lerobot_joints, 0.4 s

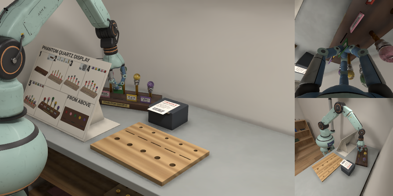R joints -12 44 87 -15 38 4, 568 87 89, 11 -12 -99, 94 34 7, 0, tips 0 -9 146, 5 4 145, -4 3 145. Torso joints 282. Base. Camera -584 -999 683, 72 58 -38, 63 -78 1
{"j1.pos": -11.7, "j2.pos": 44.5, "j3.pos": 86.7, "j4.pos": -15.3, "j5.pos": 37.7, "j6.pos": 4.0, "grip.pos": 0, "thumb_x.pos": 0.0, "thumb_y.pos": -9.1, "thumb_z.pos": 145.5, "index_x.pos": 5.5, "index_y.pos": 3.6, "index_z.pos": 144.9, "middle_x.pos": -4.0, "middle_y.pos": 3.2, "middle_z.pos": 145.5, "t1.pos": 282.4, "forward.pos": 0.0, "left.pos": 0.0, "turn_left.pos": 0.0}

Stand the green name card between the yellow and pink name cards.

{"j1.pos": -11.6, "j2.pos": 45.8, "j3.pos": 86.6, "j4.pos": -15.6, "j5.pos": 36.2, "j6.pos": 4.3, "grip.pos": 28, "thumb_x.pos": 0.0, "thumb_y.pos": 20.3, "thumb_z.pos": 124.2, "index_x.pos": -28.0, "index_y.pos": -16.3, "index_z.pos": 110.6, "middle_x.pos": 28.2, "middle_y.pos": -16.5, "middle_z.pos": 110.6, "t1.pos": 282.4, "forward.pos": 0.0, "left.pos": 0.0, "turn_left.pos": 0.0}
